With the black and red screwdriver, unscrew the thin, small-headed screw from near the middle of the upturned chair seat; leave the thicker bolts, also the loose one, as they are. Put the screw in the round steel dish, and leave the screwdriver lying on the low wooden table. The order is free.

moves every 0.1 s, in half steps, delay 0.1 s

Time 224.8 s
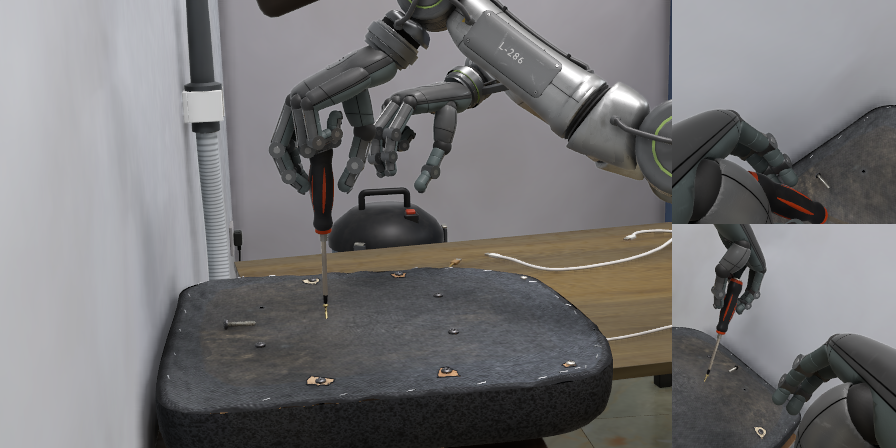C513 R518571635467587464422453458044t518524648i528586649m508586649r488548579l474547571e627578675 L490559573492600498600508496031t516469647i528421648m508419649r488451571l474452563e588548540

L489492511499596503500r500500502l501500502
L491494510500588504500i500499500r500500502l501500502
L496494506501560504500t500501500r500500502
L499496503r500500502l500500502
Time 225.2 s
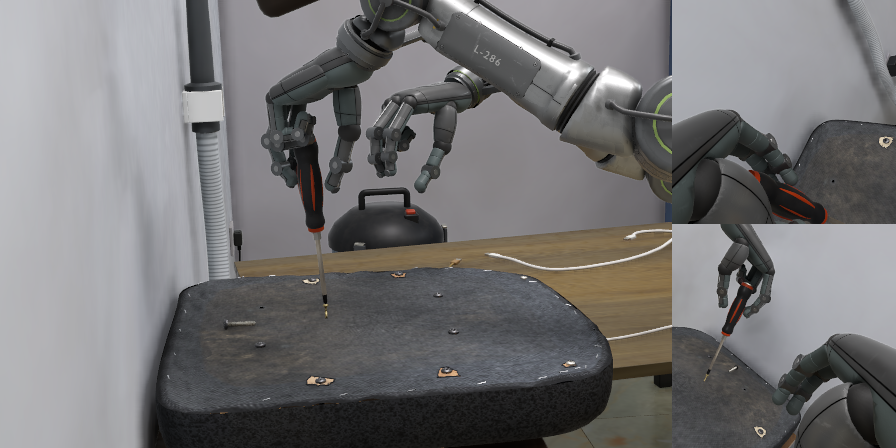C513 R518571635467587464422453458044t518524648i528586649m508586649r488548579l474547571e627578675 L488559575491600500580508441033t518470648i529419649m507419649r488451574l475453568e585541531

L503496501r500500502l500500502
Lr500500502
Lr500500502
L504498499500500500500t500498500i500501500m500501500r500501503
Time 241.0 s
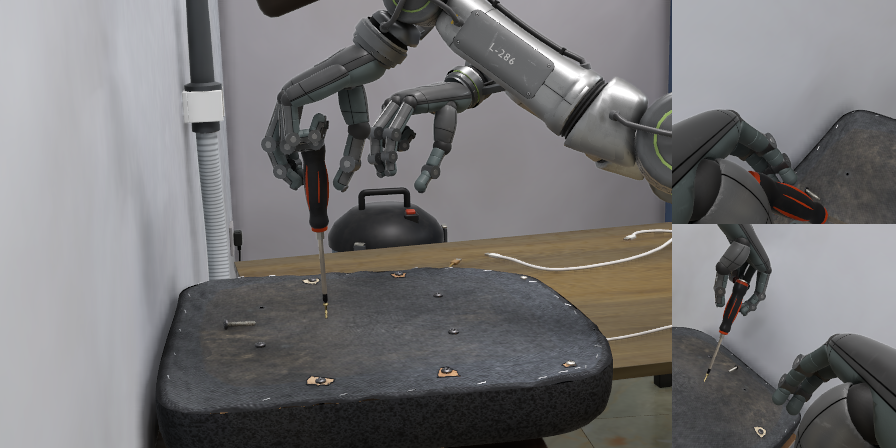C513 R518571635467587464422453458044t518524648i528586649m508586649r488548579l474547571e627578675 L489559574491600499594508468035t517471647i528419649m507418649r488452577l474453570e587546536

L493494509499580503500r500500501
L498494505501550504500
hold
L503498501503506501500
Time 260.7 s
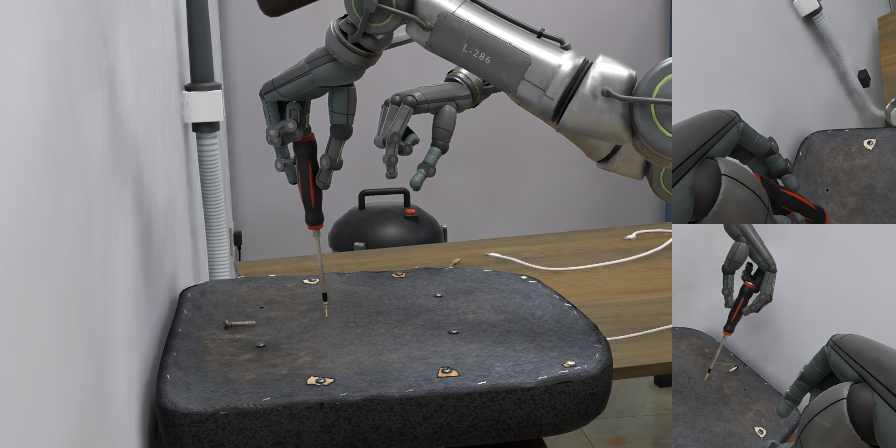C513 R518571635468587464422453458014t518533648i518577649m507552588r488548579l474547571e627578675 L487558576490599502572509431020t518463648i528427648m507424649r488450567l474451561e584537530

Ri500501500 L509508490503434497500t502481494i499507498m500512496r500499499
L513510488506416498500t503478493i499508497m500513495
L517510489506404498500t504476492i498509497m500514494
L522510489506398498500t505474491m499515494
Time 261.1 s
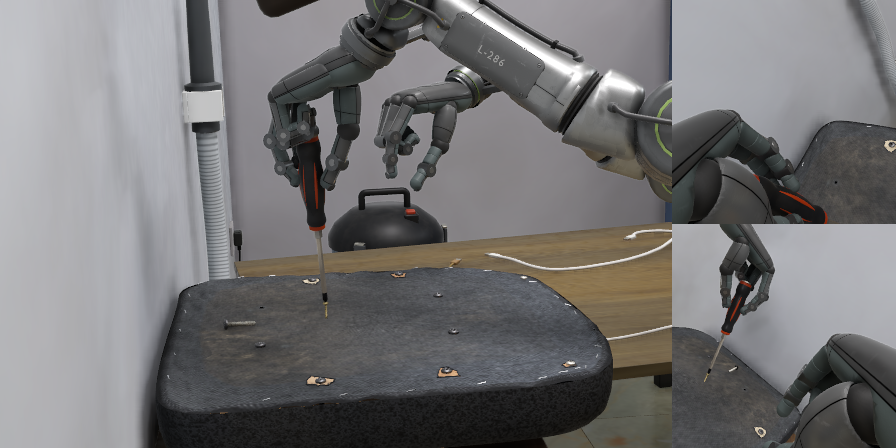C513 R518571635467587464422453458014t518533648i518578649m507552588r488548579l474547571e627578675 L488558574491600501590509457019t516463648i528429648m508424649r488449567l474451560e586544532

L525510492504390499500
L528510495504384499500t506474491
L530510501504380500500
L532510504503382501500
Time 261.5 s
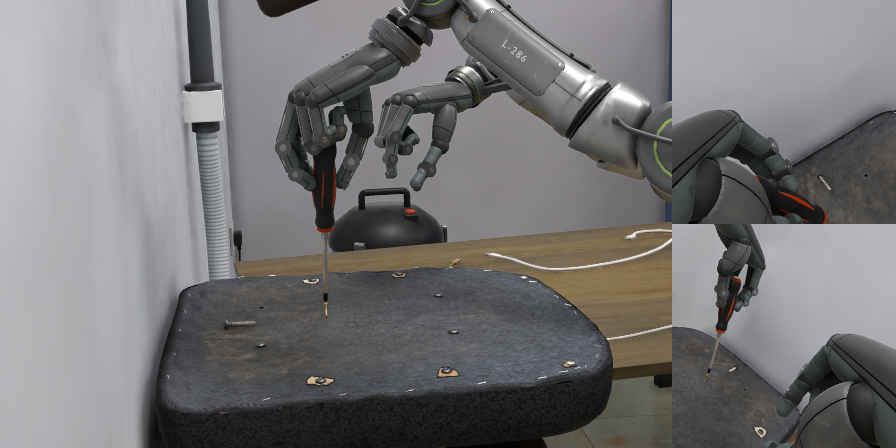C513 R518571635467587464422453458014t518533648i518578649m507552588r488548579l474547571e627578675 L492558573491600500598509519019t515463648i528429648m507425649r488449566l474451560e589549543

L529508508501400502500
L523508510500424500500
L515508511499444498500
L512508508499454498500
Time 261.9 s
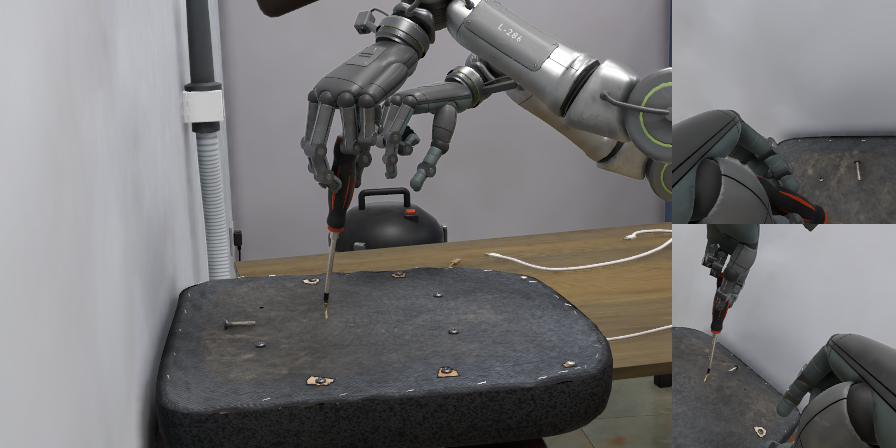C513 R518571635467587464422453458014t518533648i518578649m507552588r488548579l474547571e627578675 L496559574490599498569509572019t516463648i528429648m507425649r488449566l474451560e590541556

L510508509499456498500
L512508508499458498500t506474491i499509497
L511508506499468498500
hold
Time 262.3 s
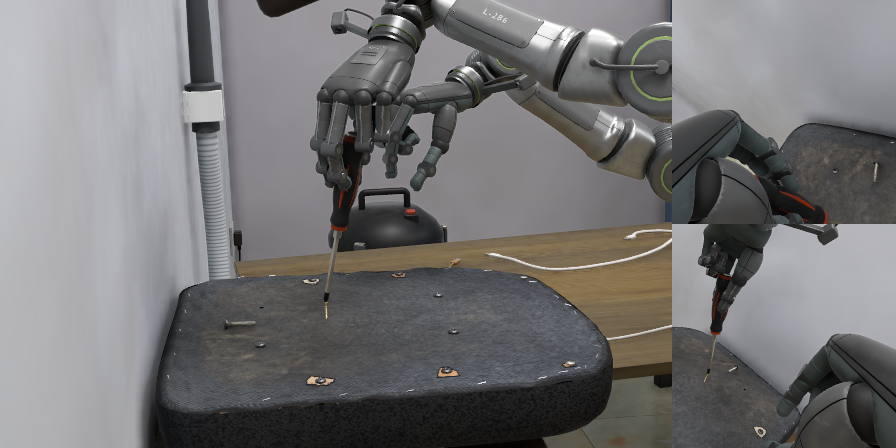C513 R518571635467587464422453458014t518533648i518578649m507552588r488548579l474547571e627578675 L497559576491599495547509588019t516463648i528429648m507425649r488449566l474451560e590529563

L507508497499492498500
hold
hold
hold
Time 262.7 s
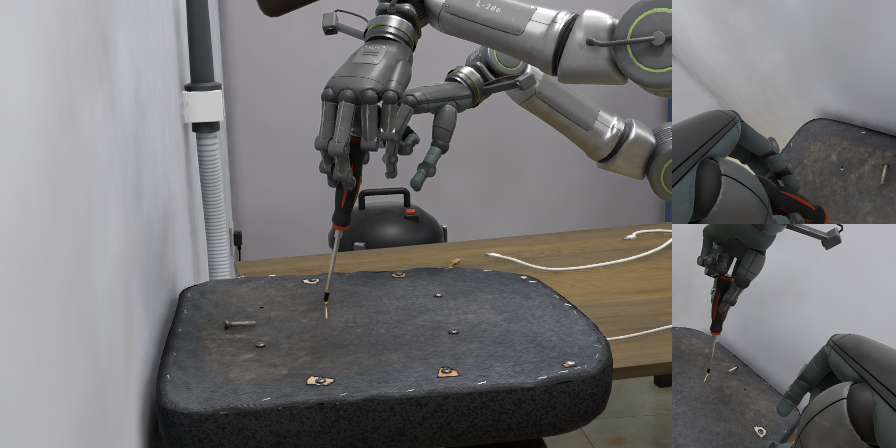C513 R518571635467587464422453458014t518533648i518578649m507552588r488548579l474547571e627578675 L498559576491599494540509591019t516463648i528429648m507425649r488449566l474451560e590524565

Lt507474491i498509497
hold
R499500498
hold
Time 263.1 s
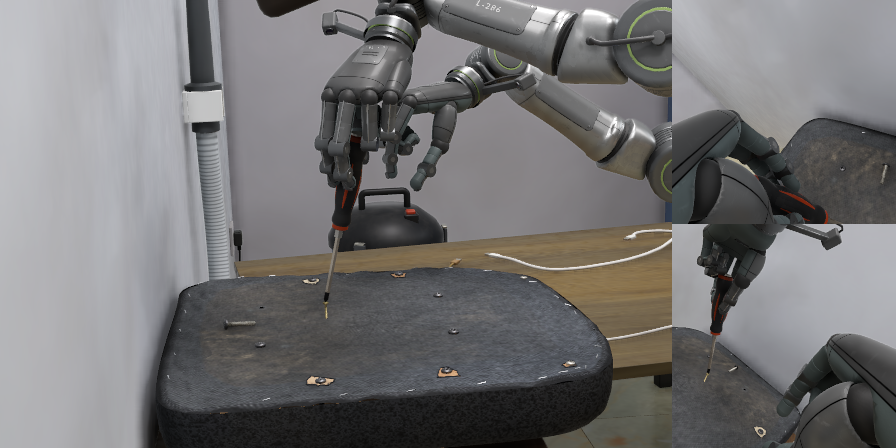C513 R518571635467587464422453458014t518533648i518578649m507552588r488548579l474547571e627578675 L498559576491599494540509591019t517463648i528429648m507425649r488449566l474451560e590524565

hold
R501498497
R501498497
hold
L505508496501504497500t504483495i499506498m500510496
L501508493499516496500t501496499i500501499m500502499
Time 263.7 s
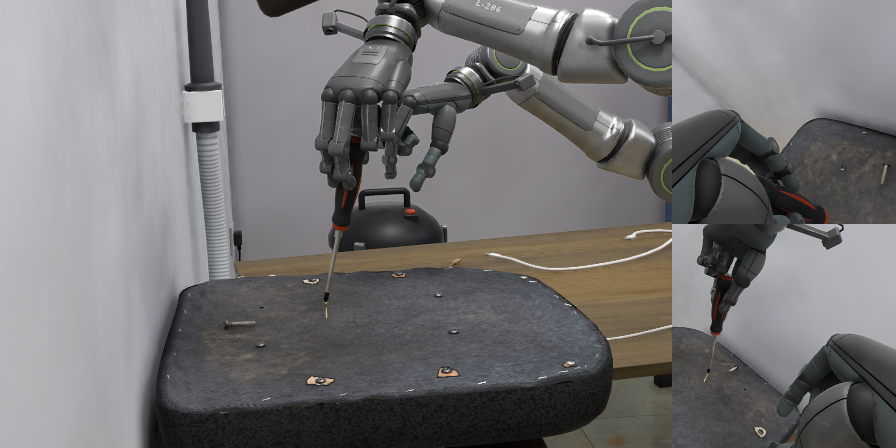C513 R518571635467587464422453458014t518533648i518578649m507552588r488548579l474547571e627578675 L498559576491599494540509591019t517463648i528429648m507425649r488449566l474451560e590524565

L498506490499530496500t500501500i500499500m500499500
L497506488499540496500
L497506486499542498500t500501500i500499500
L497504486499542498500t500501500i500499500m500499500
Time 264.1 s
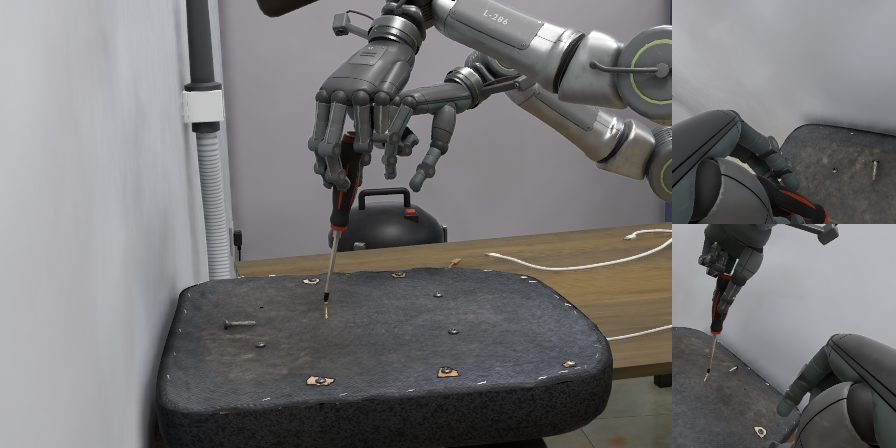C513 R518571635468587464422453458014t518533648i518578649m507552588r488548579l474547571e627578675 L497559575491600495555509583022t517465648i529427648m508423649r488449566l474451560e590532562

L495502487499548498500t500504500i500497500m500496500
L487500488499570496500t500506500i499493501m500494500r500502505l500502504
L480496489497594497500t500506500i499492501
L475492491495610498500t500502500i500495501m500499500r500502508l501502507
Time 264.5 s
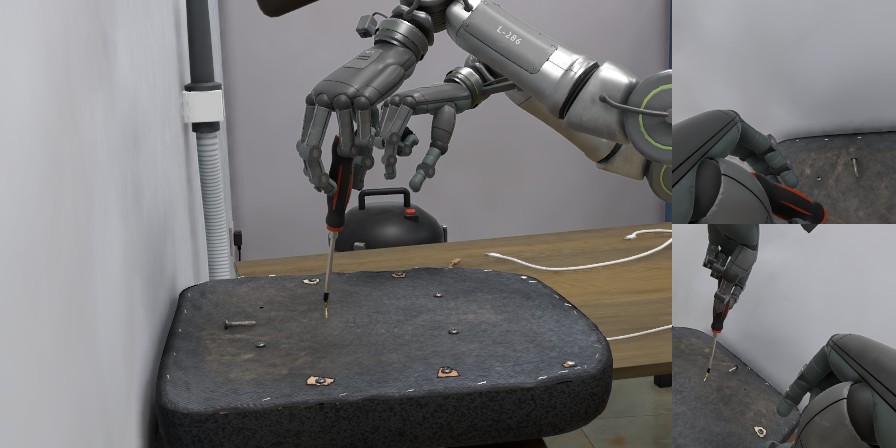C513 R518571635468587464422453458014t518533648i518578649m507552588r488548579l474547571e627578675 L495560574492600497580508560032t517470648i528421649m508418649r488450569l474452562e590543555

L474490495494618500500r500501506l501501505
L477488501494616500500t501499500r500500504
L479488506494612502500r500500502l500500502
L484490509496606501500r500500502l500500502
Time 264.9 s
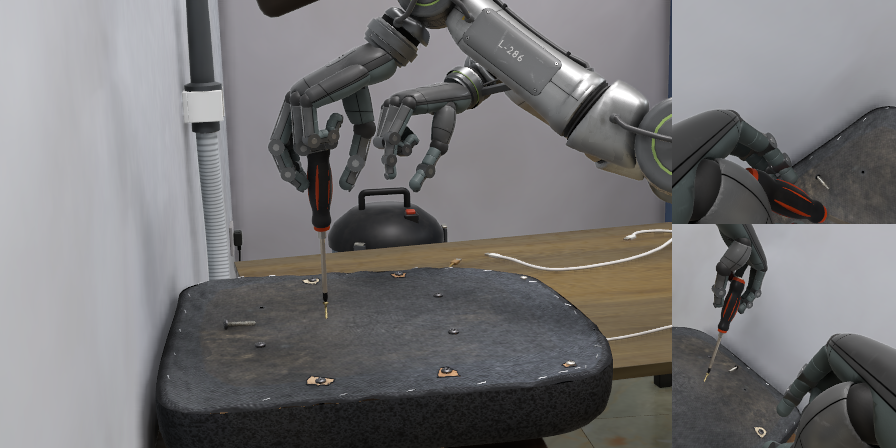C513 R518571635467587464422453458014t518533648i518578649m507552588r488548579l474547571e627578675 L490559573492600498600508495035t518471648i529418649m508418649r488451576l474453568e589548541

L487492512499600503500
L491494510499594503500r500500502l501500502
L495494509501572504500r500501502
hold
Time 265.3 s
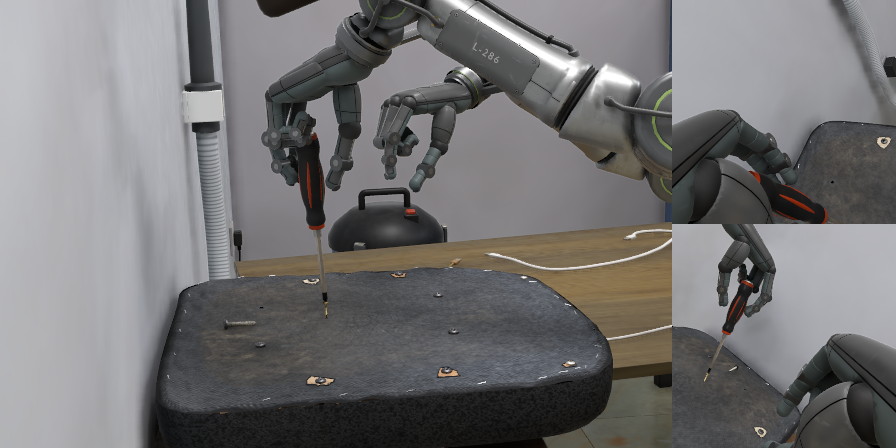C513 R518571635467587464422453458014t518533648i518578649m507552588r488548579l474547571e627578675 L488558575491600500579507440035t518471648i529418649m508418649r488451578l475453570e585541532

L501494502503516501500
hold
L502496499
Li500501500
